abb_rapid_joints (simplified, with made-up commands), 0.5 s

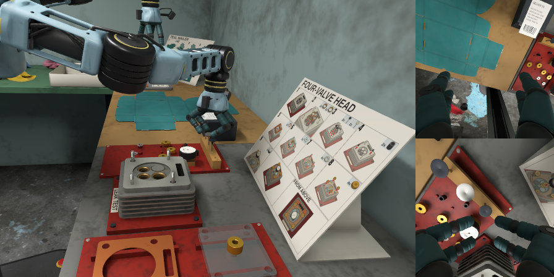R joints 68 34 -69 68 -110 94 -90, 561 -251 888, -7 -4 -100, 50 -87 0, 28, tips 19 -22 109, 19 22 109, -19 22 109, -19 -22 109. L joints 104 32 -90 84 -79 98 -37, 518 135 1090, 0 0 -100, 0 -100 0, 112, tips 19 66 131, 19 -66 131, -19 -66 131, -19 66 131. Torso joints 715. Base. Camera 155 -934 1213, 47 80 -38, 87 -48 7
T_ROB_R: MoveAbsJ [67.5,34.4,-69.2,67.6,-110.0,94.5,-90.2], v10, fine, tool0;
T_ROB_R: g_MoveTo 27.7;
T_ROB_R: Set_thumb [18.6,-22.3,109.4];
T_ROB_R: Set_index [18.6,21.6,109.4];
T_ROB_R: Set_middle [-18.6,21.8,109.0];
T_ROB_R: Set_ring [-18.6,-21.8,109.2];
T_ROB_L: MoveAbsJ [103.6,31.9,-89.9,83.9,-79.3,98.5,-37.2], v10, fine, tool0;
T_ROB_L: g_MoveTo 111.7;
T_ROB_L: Set_thumb [18.6,66.1,131.0];
T_ROB_L: Set_index [18.6,-66.1,131.0];
T_ROB_L: Set_middle [-18.6,-66.1,131.0];
T_ROB_L: Set_ring [-18.6,66.1,131.0];
Set_torso [715.0];
Set_base [0.0,0.0,0.0];

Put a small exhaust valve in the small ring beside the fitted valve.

T_ROB_R: MoveAbsJ [65.8,33.4,-70.1,65.0,-110.9,91.5,-91.3], v50, fine, tool0;
T_ROB_R: g_MoveTo 27.5;
T_ROB_R: Set_thumb [18.6,-21.8,109.0];
T_ROB_R: Set_index [18.6,21.4,109.3];
T_ROB_R: Set_middle [-18.6,21.9,108.9];
T_ROB_R: Set_ring [-18.6,-21.2,109.4];
T_ROB_L: MoveAbsJ [103.7,31.9,-89.9,83.9,-79.2,98.5,-37.2], v10, fine, tool0;
